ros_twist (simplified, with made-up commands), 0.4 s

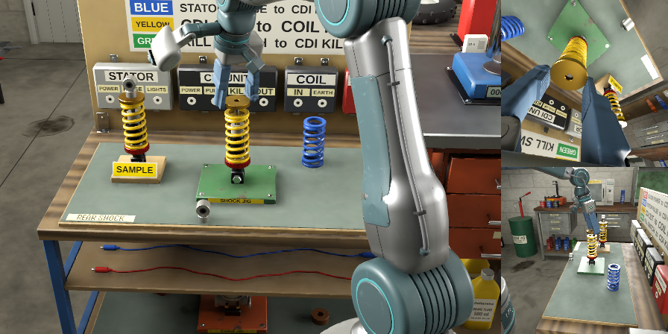R 611 140 227, 25 10 -96, -21 98 5, 55. Base. Camera -538 370 777, 83 -21 -52, -24 -97 0

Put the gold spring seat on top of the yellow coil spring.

twist: {linear: {x: -0.001, y: 0.001, z: -0.023}, angular: {x: 0.00, y: 0.00, z: 0.00}}
gripper: {position: 0.045}
cmd_vel: {linear: {x: 0.000, y: 0.000}, angular: {z: 0.000}}
